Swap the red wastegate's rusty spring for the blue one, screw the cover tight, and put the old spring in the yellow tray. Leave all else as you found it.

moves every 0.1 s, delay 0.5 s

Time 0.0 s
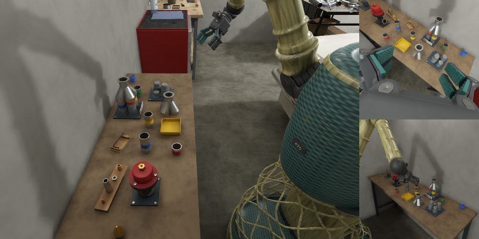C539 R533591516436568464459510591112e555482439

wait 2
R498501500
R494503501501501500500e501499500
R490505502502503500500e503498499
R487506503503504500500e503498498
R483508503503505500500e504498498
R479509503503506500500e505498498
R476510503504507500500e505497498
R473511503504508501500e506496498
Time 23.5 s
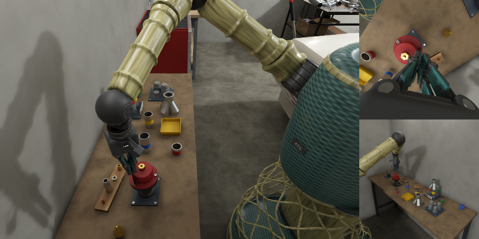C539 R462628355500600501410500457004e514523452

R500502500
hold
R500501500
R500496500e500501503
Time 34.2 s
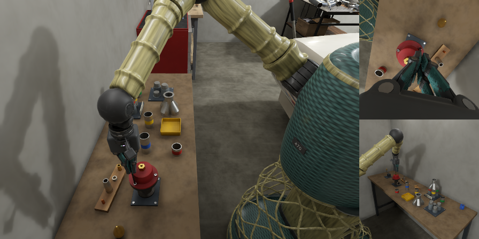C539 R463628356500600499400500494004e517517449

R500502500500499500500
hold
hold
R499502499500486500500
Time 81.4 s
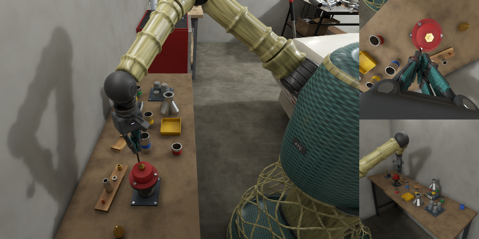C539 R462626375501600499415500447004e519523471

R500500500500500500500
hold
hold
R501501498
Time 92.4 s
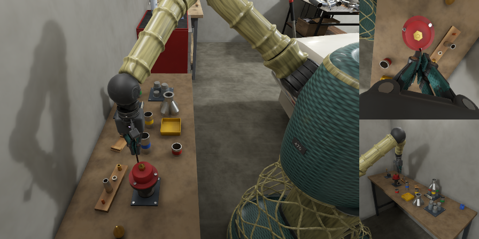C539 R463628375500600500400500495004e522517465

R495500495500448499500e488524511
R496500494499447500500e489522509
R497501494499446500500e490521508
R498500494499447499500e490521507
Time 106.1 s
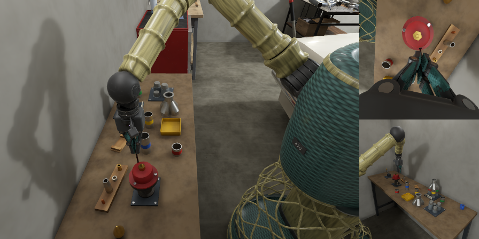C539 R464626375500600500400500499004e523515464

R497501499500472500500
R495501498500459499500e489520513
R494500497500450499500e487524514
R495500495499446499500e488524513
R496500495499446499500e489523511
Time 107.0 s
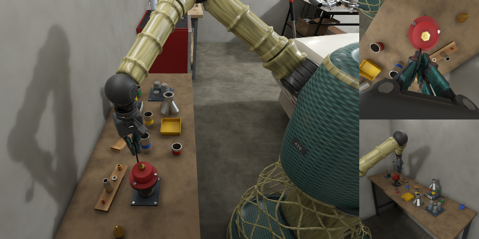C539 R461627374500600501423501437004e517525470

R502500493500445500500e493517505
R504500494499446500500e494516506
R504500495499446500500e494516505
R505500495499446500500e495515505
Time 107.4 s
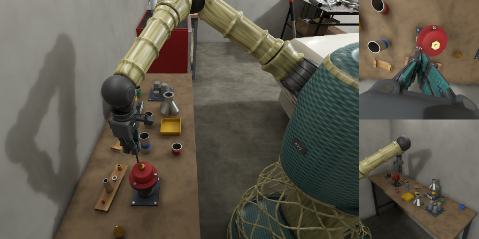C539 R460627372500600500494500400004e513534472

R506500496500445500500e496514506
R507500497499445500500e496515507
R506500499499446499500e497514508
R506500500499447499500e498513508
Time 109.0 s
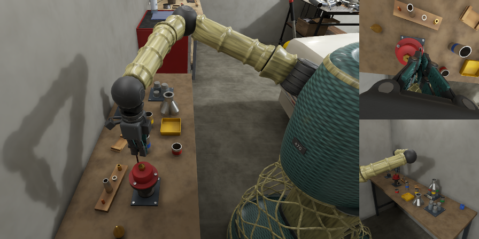C539 R467627371500600500506500600004e507557483

R500500499499500500510
R500500499500500500508
R501500500
hold
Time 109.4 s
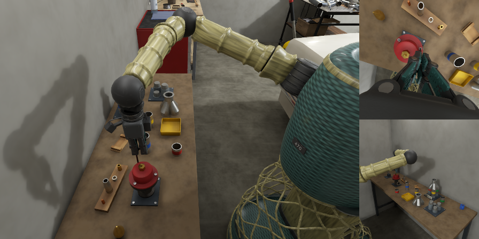C539 R467627372500600500493500600004e507557483

R501499500499500500518
R500495500
R500490500500500500516
R500480501500501500500
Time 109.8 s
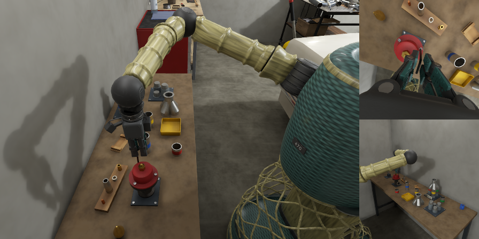C539 R467628372500600500493500600014e507557483

R500472503499502499500e505492504
R500477510492510493500
R500493518484520485500
R499503523479527481500
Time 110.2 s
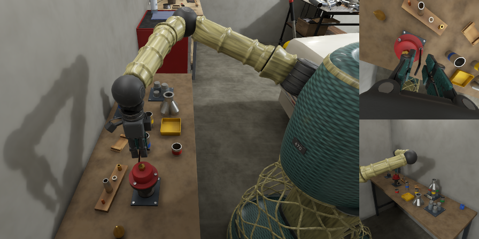C539 R467626372500600500493500600034e508556484

R499506521478530479500e520537550
R500506517477531478500
R500507514476531478500
R499509514476531479500
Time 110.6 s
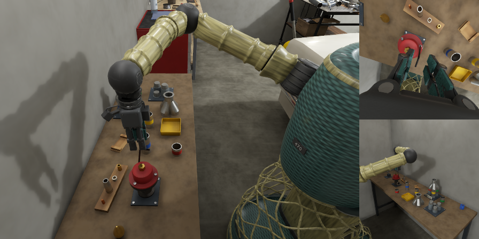C539 R467617374507599491504509600035e512558492

R499512512476531479500
R499516506476531478500
R499519499476531478500
R499522493480526481500
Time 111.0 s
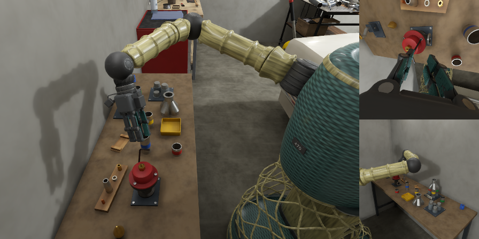C539 R467619383523585452551531580035e521573513

R500522491486518487500e511526511
R501517491492511493500
R501510494496506497500
R501503498498502499500
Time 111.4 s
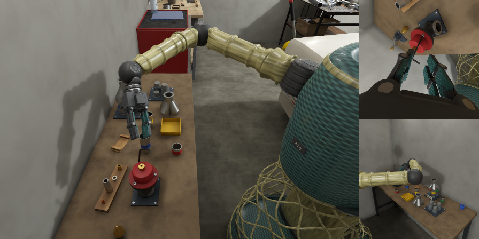C539 R466625387515555418589529536035e534587528

R501501499
hold
hold
hold
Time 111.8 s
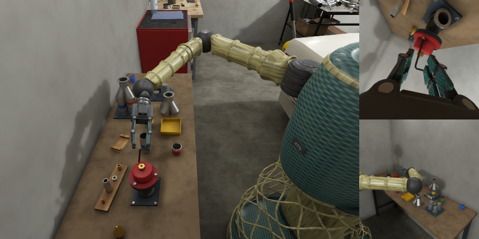C539 R466633384501538408598518509035e537594531

R501503491500504500489
R501506482500507499487
R501507480500505500500
R499505484500502500500
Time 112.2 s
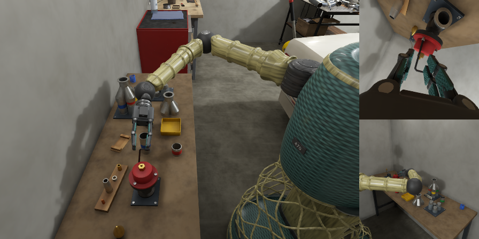C539 R466634384501537407598517508035e537595531

R500503492500501500500
hold
hold
R500500499500500500479
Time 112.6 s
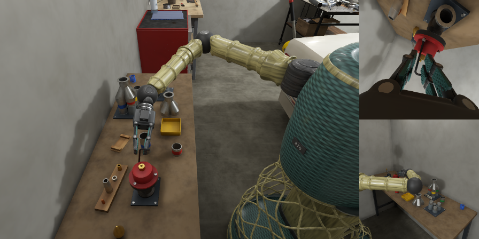C539 R466636378495537407599517501022e535594529

R500500499
hold
hold
hold
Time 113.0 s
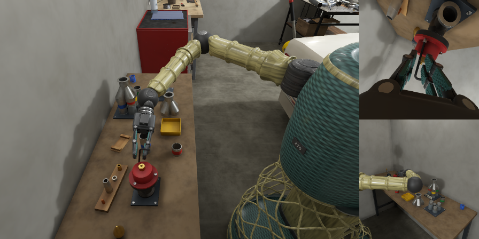C539 R466637376494537407599517500022e534594528

hold
R501497500
R501495500
R502491499
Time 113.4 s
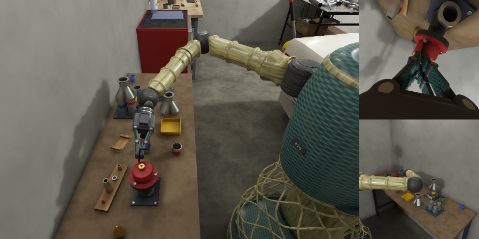C539 R466637376494537407599517500005e533594528

R501489501501500500500
R496491511504501499500
R489496522509502498500e508484507
R482504528516504496500e503479501
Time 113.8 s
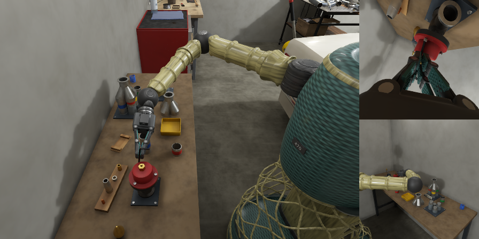C539 R466636376494537407599517500005e534594528

R477513529522506494500
R474517529527507494500
R474519529531508493500
R472521530535509492500e477454467
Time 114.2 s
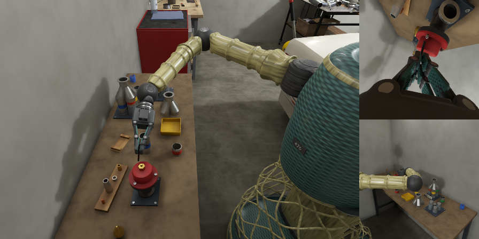C539 R465632379493540409599516500005e535590529

R470522532540510491500e471452455
R469523535543511490500e465451441
R468522536543511491500e463457432
R468522536542511491500e462469426
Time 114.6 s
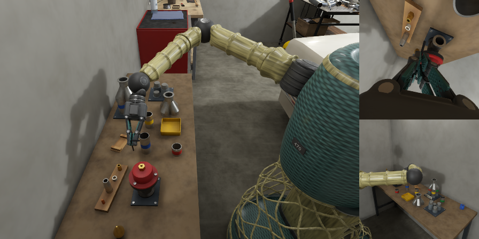C539 R454639394492572432600506494005e532574525

R468523536539510492500e463483425
R469525534535508493500e467495429
R477524525525506495500e475506447
R487521514513503497500
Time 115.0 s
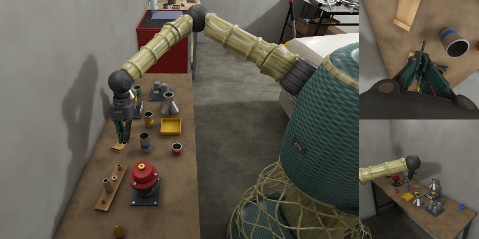C539 R441649409499599483598498480005e519556503

R495515507506501499500
R498507503
R499503500
hold
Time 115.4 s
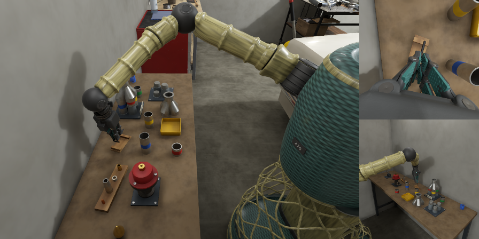C539 R429659423511595530594499467005e505553476

hold
hold
R500506500
R500512500
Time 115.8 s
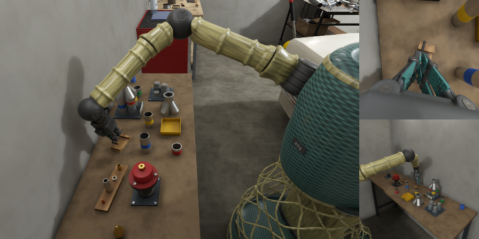C539 R427663425513593535594500466005e503555472

R500512500
R500508499
R500505499
R501503499
hold
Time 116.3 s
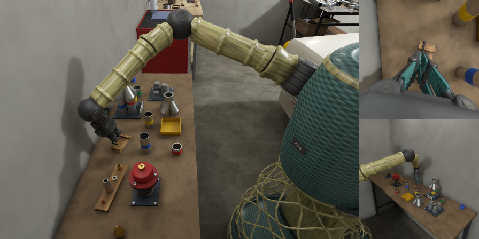C539 R427665425513593535594500466005e503557471

hold
hold
R500500499500500500510
R500500499500500500508
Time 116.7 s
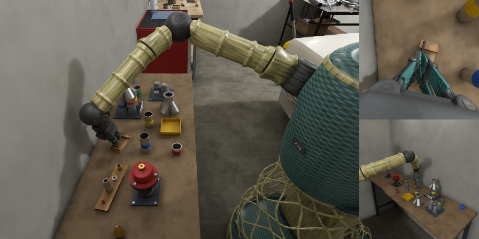C539 R427669425513593535594500466005e502558470

hold
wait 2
R500499500
R500495500500500500510
R500489500
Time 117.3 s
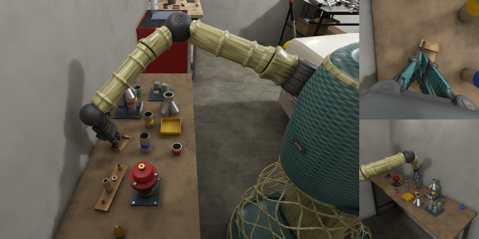C539 R427669425513593535594500466005e502558470

R501480499501498500500e505491505
R501468498501494500500e507485506
R506460492500485500507e511476507
R515458480500475500500e514470507
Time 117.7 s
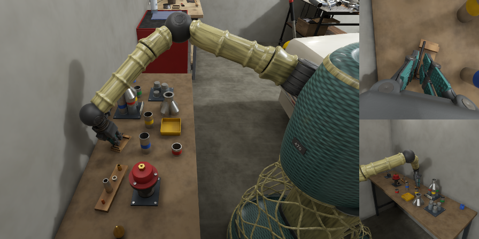C539 R427669425513593535594500466014e502558470

R523461469501466501522e515469505
R527467462501461501500e515471505
R529473460501458500535e514476506
R529476459501455500500e513479506
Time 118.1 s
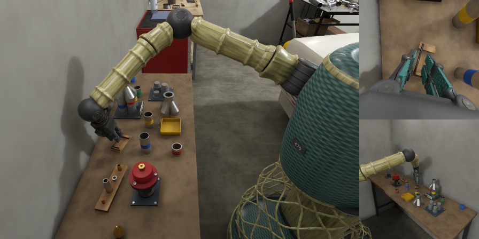C539 R427659425510593536596500473027e505551473

R530478459501453500532e513483510
R530477459500453500500e513486512
R529477459500454500511e513489514
R529478459500454500500e511493514
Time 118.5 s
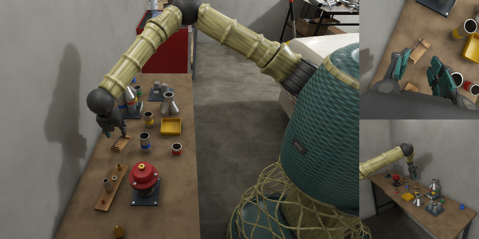C539 R435644413492592537598502518053e510541475

R530479457500455500500e509495513
R531479456500457500500e506497509
R531487457500461500500e501501504
R530500458500465500500e495506498
